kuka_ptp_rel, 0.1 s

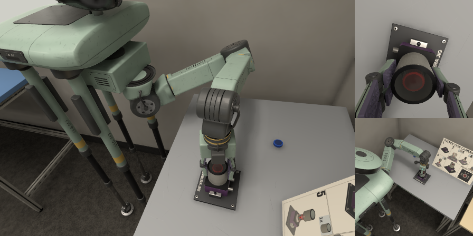R joints -37 104 68 121 66 101 160, 559 -166 91, 0 0 -100, -94 -35 0, 55. Torso joints 617. Base. Camera 661 -483 624, -39 62 -68, 90 42 -14

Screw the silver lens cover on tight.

PTP_REL {A1 0.00, A2 0.02, A3 -0.04, A4 0.04, A5 -0.02, A6 0.01, A7 -0.05}
GRIP(46.7)
